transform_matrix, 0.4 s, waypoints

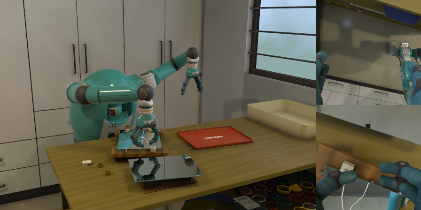R 661 -184 82, 0 -1 -100, -11 -99 1, 31, tips 0 -25 129, 12 24 131, -12 23 130. L 270 450 171, -1 0 -100, 0 -100 0, 126, tips 0 75 145, 12 -74 147, -12 -74 147. Base. Camera 1816 -1011 640, -76 59 -26, 61 79 0
right matrix: 0.994 -0.110 0.003 0.661 -0.110 -0.994 -0.006 -0.184 0.004 0.005 -1.000 0.082; gripper: 0.031; thumb: 0.000 -0.025 0.129; index: 0.012 0.024 0.131; middle: -0.012 0.023 0.130
left matrix: 1.000 0.000 -0.008 0.270 0.000 -1.000 0.003 0.450 -0.008 -0.003 -1.000 0.171; gripper: 0.126; thumb: 0.000 0.075 0.145; index: 0.012 -0.074 0.147; middle: -0.012 -0.074 0.147
base: 0.000 0.000 0.000

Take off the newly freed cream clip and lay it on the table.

right matrix: 0.959 -0.285 0.007 0.661 -0.285 -0.959 -0.009 -0.141 0.009 0.007 -1.000 0.082; gripper: 0.032; thumb: 0.000 -0.026 0.129
left matrix: 1.000 0.000 -0.008 0.270 0.000 -1.000 0.002 0.450 -0.008 -0.002 -1.000 0.171
